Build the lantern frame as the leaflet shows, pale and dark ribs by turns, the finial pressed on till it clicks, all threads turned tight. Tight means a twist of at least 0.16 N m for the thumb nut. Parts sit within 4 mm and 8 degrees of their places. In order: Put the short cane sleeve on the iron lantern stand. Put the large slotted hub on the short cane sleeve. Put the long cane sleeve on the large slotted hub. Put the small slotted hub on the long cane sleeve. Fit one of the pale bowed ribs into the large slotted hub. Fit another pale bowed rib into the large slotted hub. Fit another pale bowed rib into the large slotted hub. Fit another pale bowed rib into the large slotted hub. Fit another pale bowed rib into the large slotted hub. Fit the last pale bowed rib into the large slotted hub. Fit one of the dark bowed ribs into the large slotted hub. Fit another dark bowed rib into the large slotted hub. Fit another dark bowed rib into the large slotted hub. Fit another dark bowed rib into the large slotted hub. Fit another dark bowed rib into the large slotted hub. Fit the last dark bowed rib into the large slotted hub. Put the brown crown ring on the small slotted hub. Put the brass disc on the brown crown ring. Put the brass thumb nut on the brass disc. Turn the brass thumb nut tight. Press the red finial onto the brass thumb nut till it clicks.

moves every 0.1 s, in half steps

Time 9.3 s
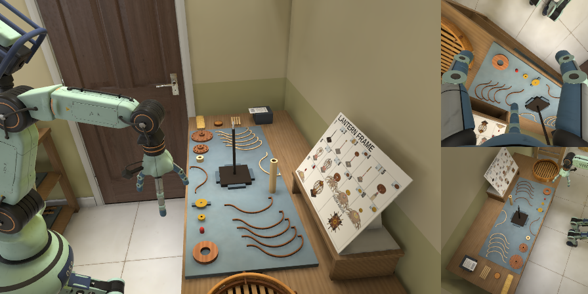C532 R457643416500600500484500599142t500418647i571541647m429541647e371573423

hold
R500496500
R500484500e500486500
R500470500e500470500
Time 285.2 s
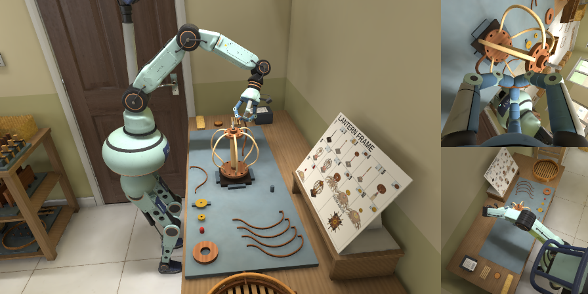C532 R525648542464576445423442471005t500490631i507503631m488507633e470561575

hold
hold
R493508491500494504500
R486516481501488508500
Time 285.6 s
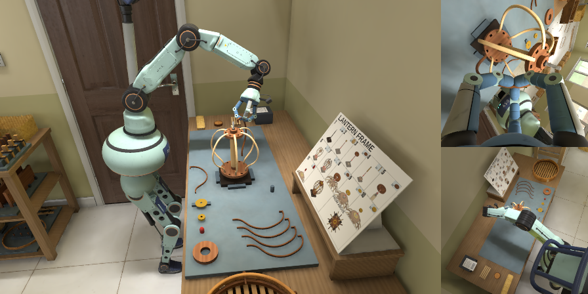C532 R525649542464575445425442470005t500490631i507503631m488507632e470561575

R486518481501488508500
R491518487500492504500
R495514492500496502500
R498508496
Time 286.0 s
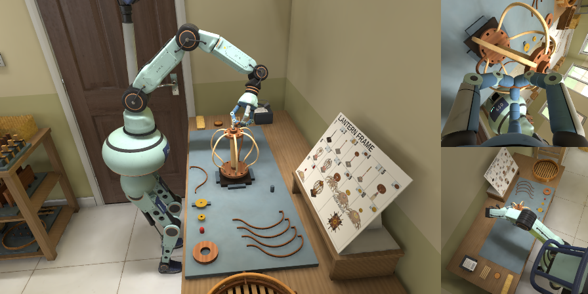C532 R523652538464574443429439465005t500490631i507503631m488507632e470561574

hold
hold
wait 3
R502500500
R502498500498500498500
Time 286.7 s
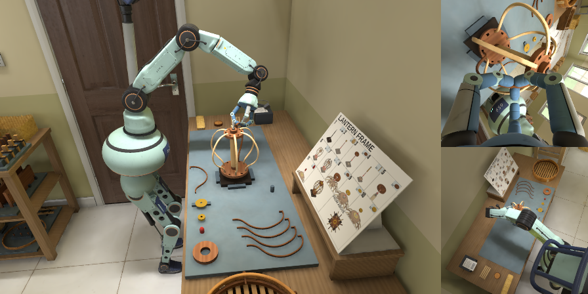C532 R523652538465574443429439465005t500490631i507503631m488507632e470561574

R502500500
R502500500500502498500
hold
hold
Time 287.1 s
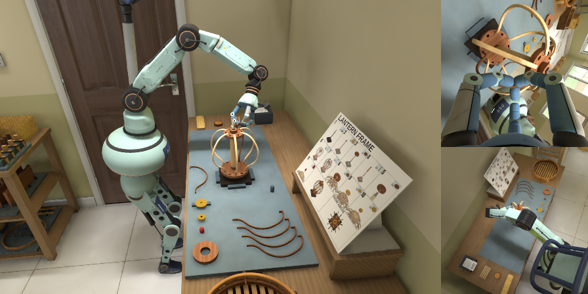C532 R523652538465574443428440466005t500490631i507503631m488507632e470561574

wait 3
R498500500498500500500
hold
R498502500
R500504500
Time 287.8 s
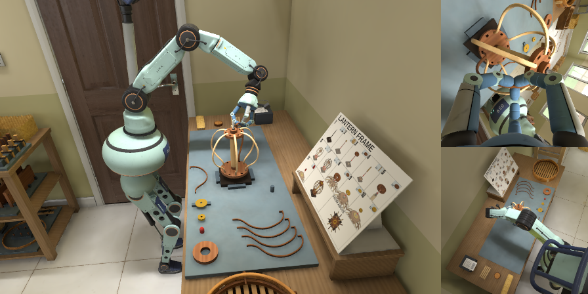C532 R523653538465574442428439466005t500490631i507503631m488507632e470561574

R500504500
R500506500
R500506500
R500506500
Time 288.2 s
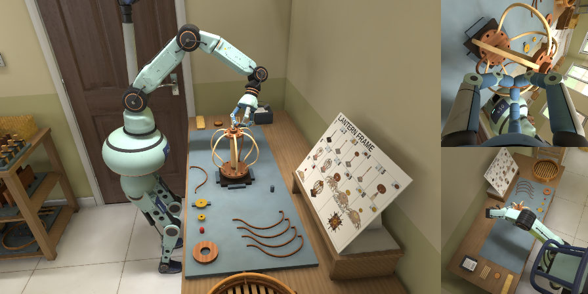C532 R523654538465573442428439466005t500490631i507503631m488507632e470562574

R500504500
hold
R500502500
hold
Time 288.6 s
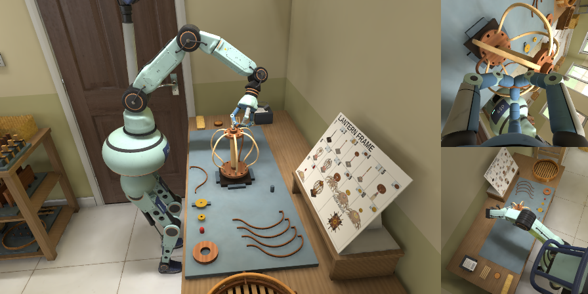C532 R523654538465573442428439466005t500490631i507503631m488507632e470562574

hold
hold
R500502500
R500506500
R500506500
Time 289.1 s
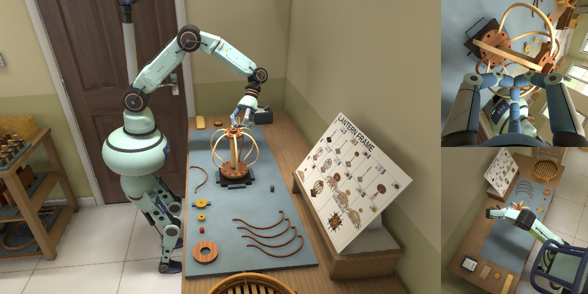C532 R523655538465573442428439466005t500490631i507503631m488507632e471562574

R500506500t500502499i497501500m510494493
Rt500501500i499501500m504498498
Rt500499500i501501500m499500500
Rt500497500i502502500m497501500
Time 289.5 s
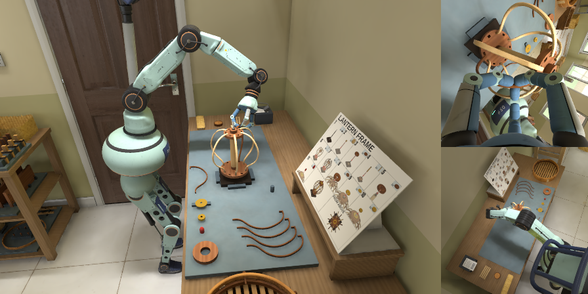C532 R523656538465573442428439466007t500490631i508503631m487508633e471563574

Rt500495500i504503500m496502499
Rt500491501i509507501m495503499
hold
Ri505504501m499501500
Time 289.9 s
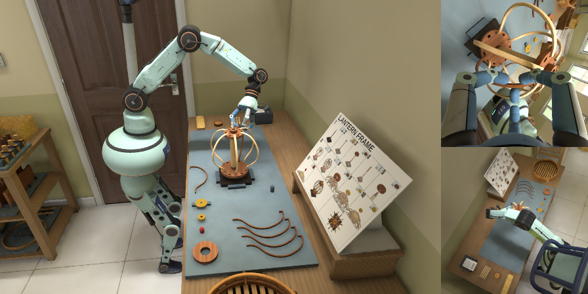C532 R523656538465574442428439466023t500481632i516509632m482511632e471563574

hold
Rm501499500
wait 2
R505490512
R510478521
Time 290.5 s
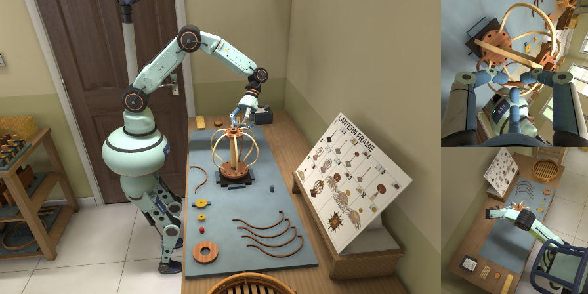C532 R523655539465574442428439466023t500480632i517509632m483510632e471563574

R513468527
R515458529498498500500i501501500
R510442521
R505428510
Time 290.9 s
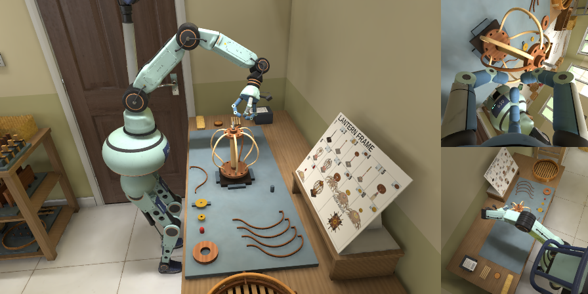C532 R526644545466573441428439466024t500480632i517510632m483510632e469561577

R500420502
R500422500
R500440500
R500460500
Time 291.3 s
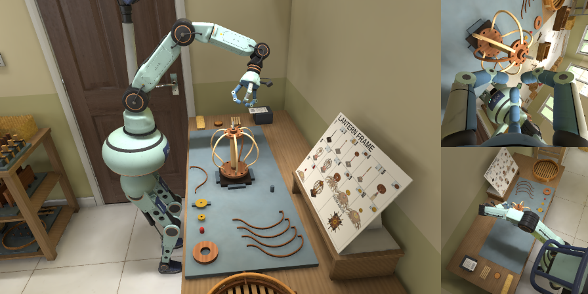C532 R526629545466573441428439466024t500480632i518510632m483510632e465556577

R500480500
R500492500
hold
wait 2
B500499500
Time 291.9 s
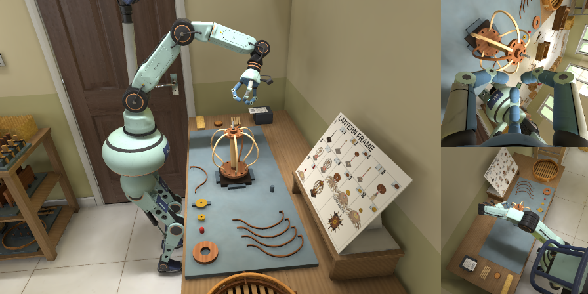C532 R526627545465573441428439466024t500480632i518510632m483510632e464556577

B500496500
R500500498 B500491500
B500485500
B499480500
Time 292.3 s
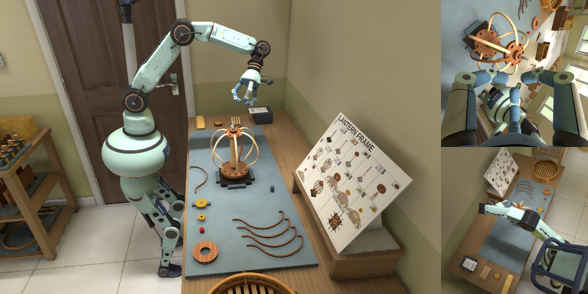C532 R526627543465573441428439466024t500480632i518510632m483510632e464556573

B499477500
B500473500
B500470500
B499467500
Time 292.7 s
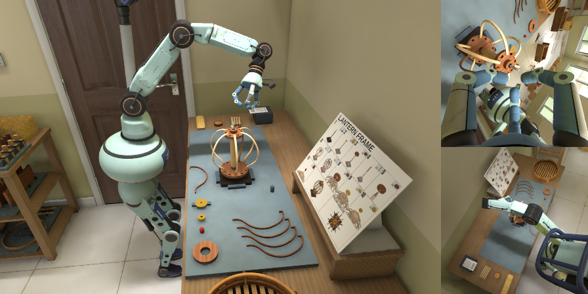C532 R527627530465573441428439466024t500480632i518510632m483510632e465556562

B499465500
B499464500
B499463500
R502500500 B500463500
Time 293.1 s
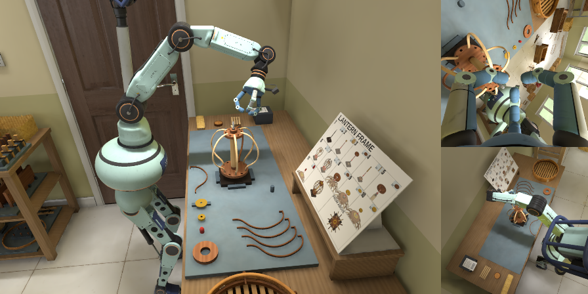C532 R527627514465573441428439466024t500480632i518510632m483510632e466556546

B500464500
B499465500
B499467500
B499470500
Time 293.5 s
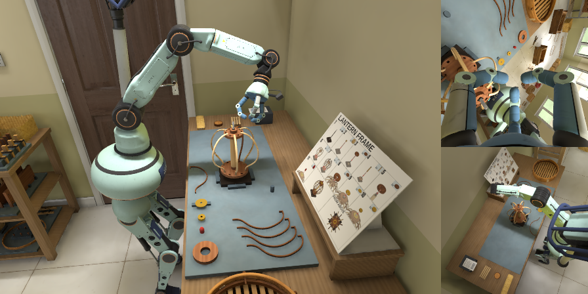C532 R529627499465573441428439466024t500480632i518510632m483510632e467556531

B500473500
B500477500
B500481500
B500485500
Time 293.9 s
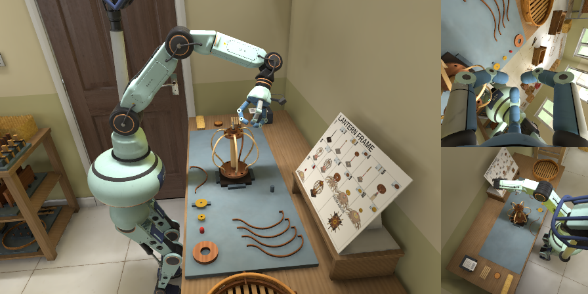C532 R529627488465573441428439466024t500480632i518510632m483510632e467556520

B500490500
B499495500
hold
hold
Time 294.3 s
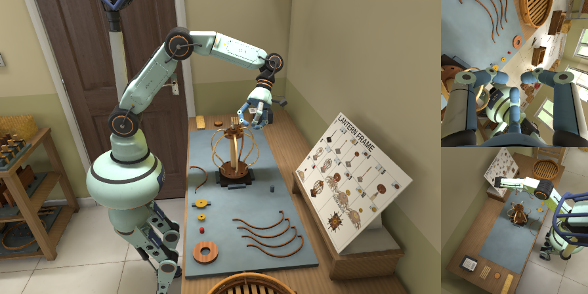C532 R529627485465573441428439466024t500480632i518510632m483510632e467556518

hold
hold
hold
hold
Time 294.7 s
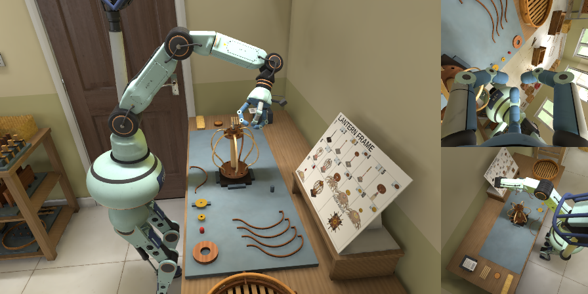C532 R529627486465573441428439466024t500480632i518510632m483510632e467556518

R500502498502498502500t500499500m499501500
R504512485509494507500
R507526471518488514500
R511544455528478521500
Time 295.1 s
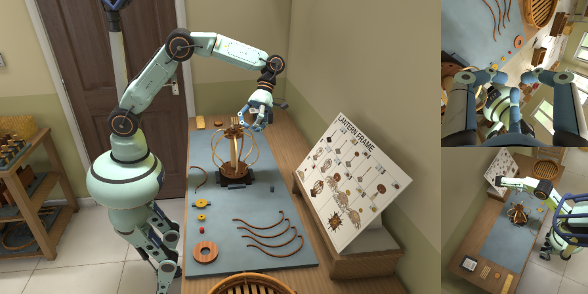C532 R530629484465574443432438461025t500479632i518510632m482510632e469557516

R516556438537470526500
R519562430543466526500i501500500
R518566428545462523500
R518566428544460519500
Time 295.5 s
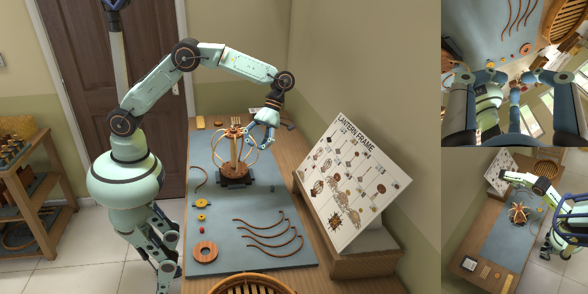C532 R534643469461582459460444427026t500479632i518510632m482511632e476565506

R518568426546456515500
R518568426545454511500
R518568426543452508500
R518568426540450502500
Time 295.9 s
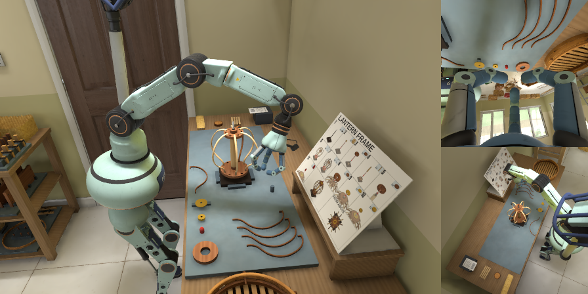C532 R538658453463589475493471405026t500479632i518510632m482511632e481576493

R516568426538450498500
R516570424536448494500
R518570426533446492500
R518570424531442489500
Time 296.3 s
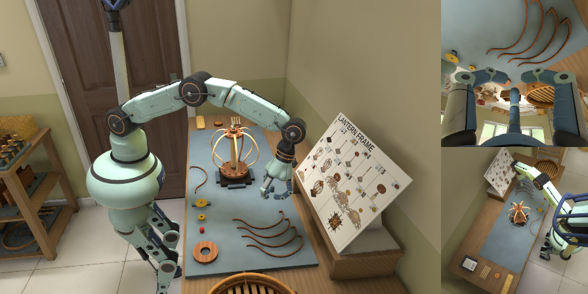C532 R542673438472595488530497405026t500479632i518510632m482511632e484588480

R518570426529442485500
R516568426522442484500
R516568426518442482500
R517566430514442478500
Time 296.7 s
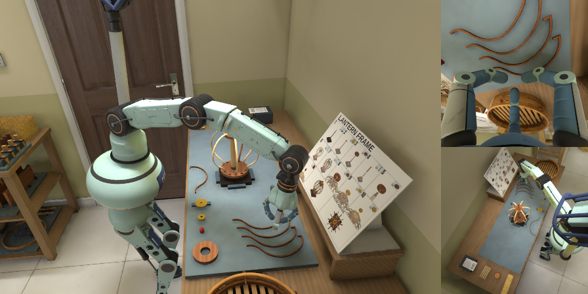C532 R546689422486599497568508427026t500479632i518510632m482511632e484604468

R515562434510446479500
R511548449504458483500
R508534465503470488500
R506516481501484492500
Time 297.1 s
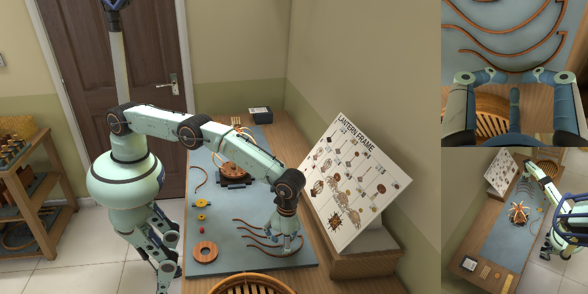C532 R549699410498600501588502453026t500479632i518510632m482511632e481617460

R503508494500494496500
hold
hold
hold
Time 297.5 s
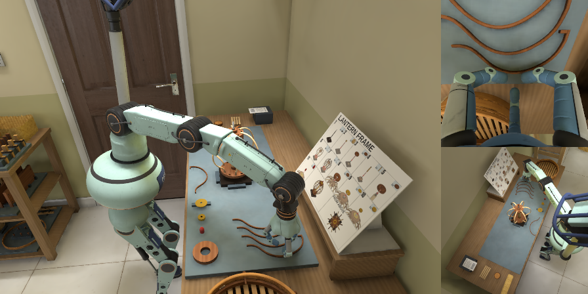C532 R549700410500600500590500455026t500479632i518510632m482511632e481617460

R500518498500498498500
R500534498
R500540500
R502536500
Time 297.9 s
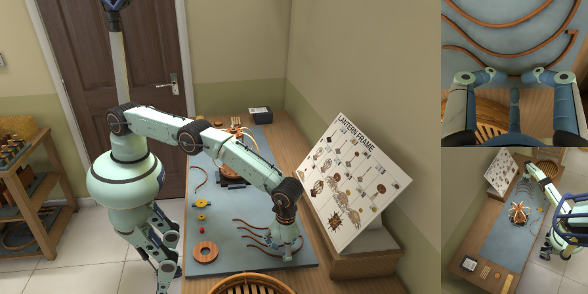C532 R549706409501600500590500456026t500479632i518510632m482511632e481621459

R500534500
R500528500
R500514500
hold
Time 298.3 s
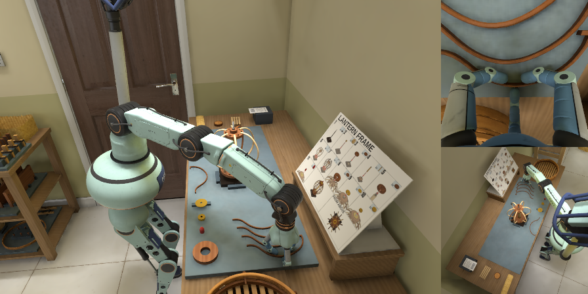C532 R549711409501600500590499456026t500479632i518510632m482511632e481626459

Rt500500501
hold
Rt500504501i496498501m504498501
hold
Rt500504500i496498500m504497500
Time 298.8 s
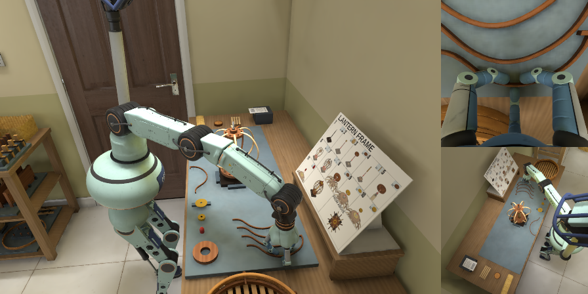C532 R549711409501600500590499456019t500483633i516509633m485509633e481625459

Rt500504500i495498500m504497500
R500504500t500504500i495498500m504497500
Ri496498500m504498500
Rt500504500i496498500m504498500
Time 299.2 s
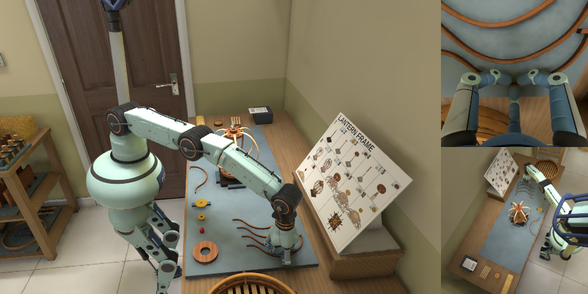C532 R549711409501600500590499456010t500487632i511506633m488507633e481626459

Rt500504500i496498500m499500500
Rt500504500i495498500m499500500
Rt500505500i495498500
Rt500505500i495498500
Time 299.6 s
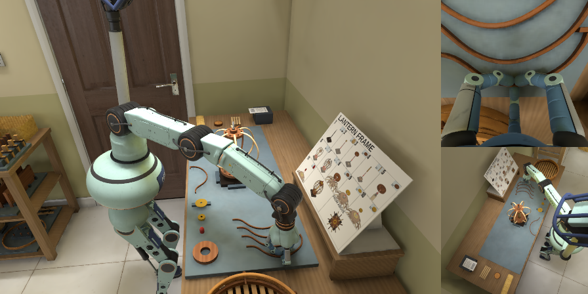C532 R549711410501600500590499456005t500491633i507504633m487507633e481626459

Rt500505500i496498500
Rt500501499i498499499m502499499
Rt500503497i495497495m506497496
Rt500505495i492495493m509495494
Rt500506495i491495492m510494493
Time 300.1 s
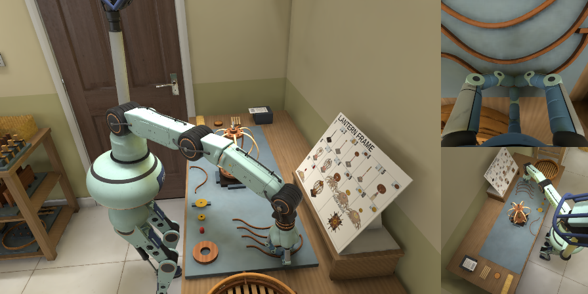C532 R549711410501600500590499456003t500492632i506504632m488507632e481626459

hold
hold
R500492500m509495494
R500482500
R500470500
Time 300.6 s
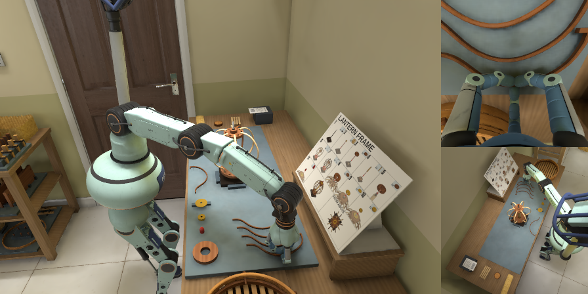C532 R549709410501600500590499456003t500492632i506504632m488507632e481624459

R500460500
R500444500
R500430500
R498426500
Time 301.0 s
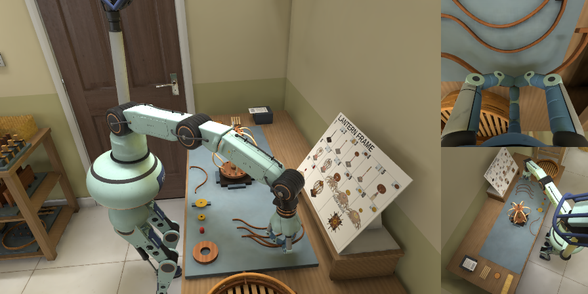C532 R550696409501600500590499456003t500492632i506504632m488507632e481615460

R498428500
R498446500
R500466500
R500482500
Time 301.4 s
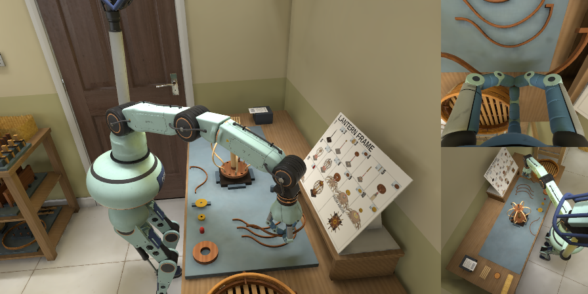C532 R549685409501600500590499456003t500492632i506504632m488507632e480608460

R500492500
R500498500
hold
hold
B499500500
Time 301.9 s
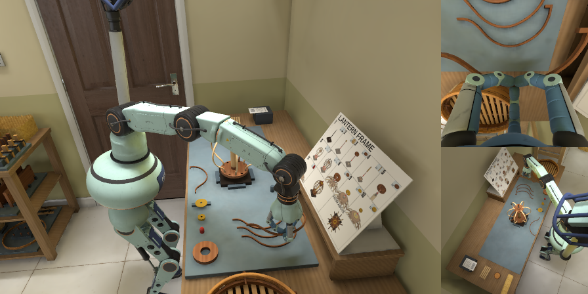C532 R549685409501600500590499456003t500492632i506504632m488507632e480608460

B491500500
B476500501
B461500501
R490494499 B451501501
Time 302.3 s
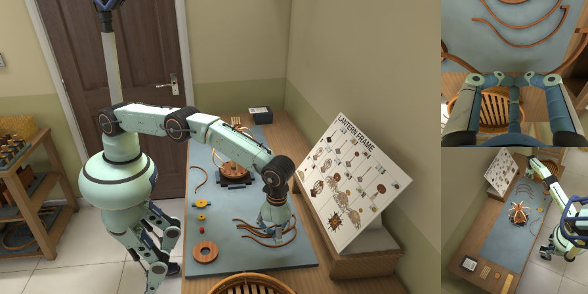C532 R538685409500600500590500456003t500492632i506504632m488507632e471608460

B448501501
B451500501
B461500501
B477500501
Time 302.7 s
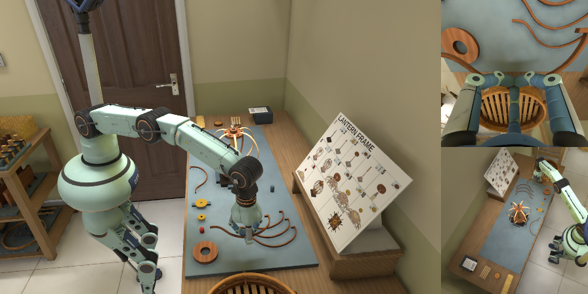C532 R518684408501600500590499457003t500492632i506504632m488507632e450607459

hold
hold
hold
hold
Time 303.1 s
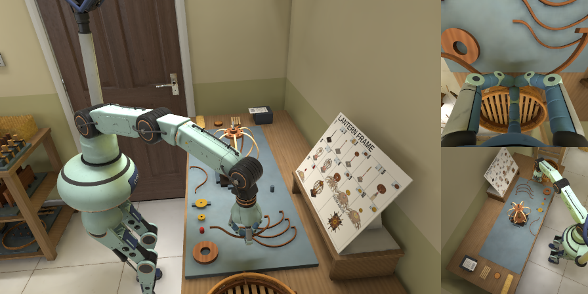C532 R519685408501600500590500457003t500492632i506504632m488507632e449607459

hold
hold
hold
R491504513502512502500
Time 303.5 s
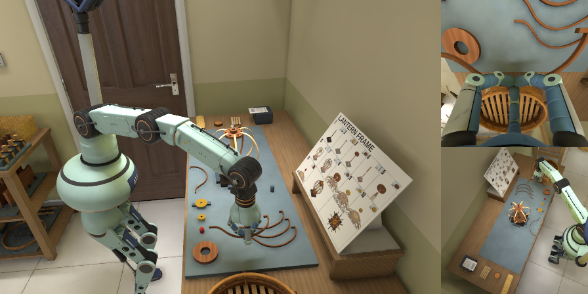C532 R518685408501600501590500456003t500492632i506504632m488507632e449607459

R479508526504526504500
R468512542505540506500
R462516554505552506500
R456516563503558506500
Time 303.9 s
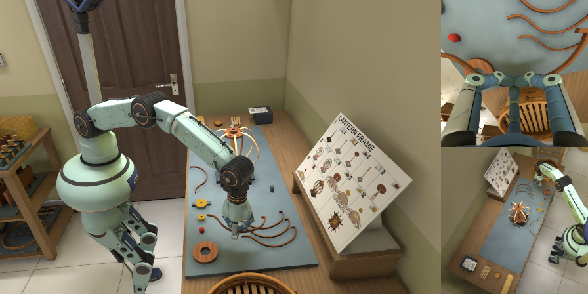C532 R511688418498600504570504429003t500492632i506504632m488507632e447595462

R451514566503560506500
R447512568503560506500
R443510568500560504500
R439508571500560504500
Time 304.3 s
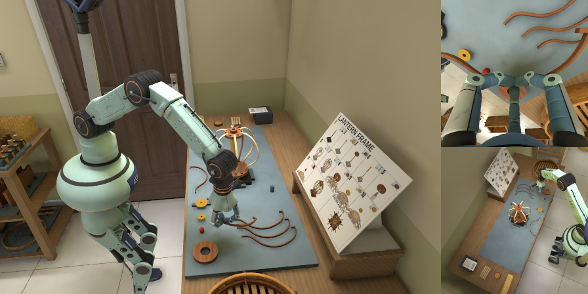C532 R499691433497600505532506405003t500492632i506504632m488507632e443579469

R437506571500560504500
R439506571498560504500
R443506570498560502500
R445508572498560500500
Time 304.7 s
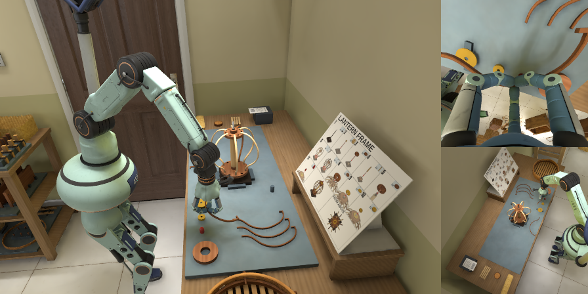C532 R486692448498600505487505401003t500492632i506504632m488507632e438567477

R448514574496562500500
R447520572496562500500
R447524572498560500500
R445530570498560500500
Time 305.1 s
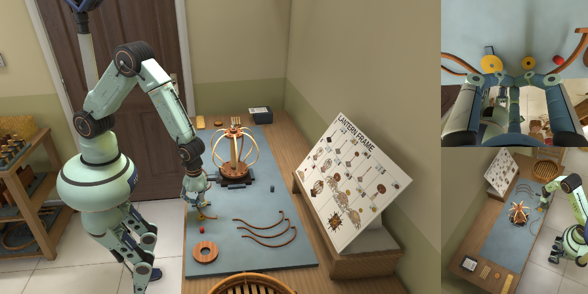C532 R474697464501600502444502417003t500492632i506504632m488507632e434560485

R445536566498560502500
R448538564498558502500
R452538557498554502500
R462532544498540500500
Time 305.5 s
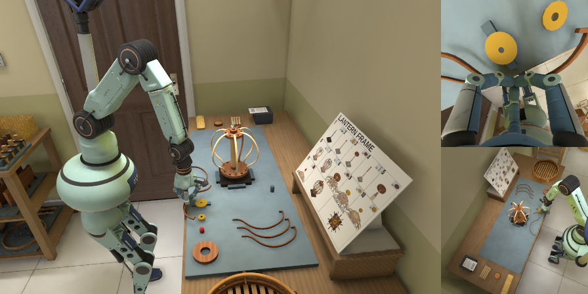C532 R463705477500600500415500447003t500492632i506504632m488507632e436560490

R477522529498526500500
R490512515500514500500
R495506507
R498502502
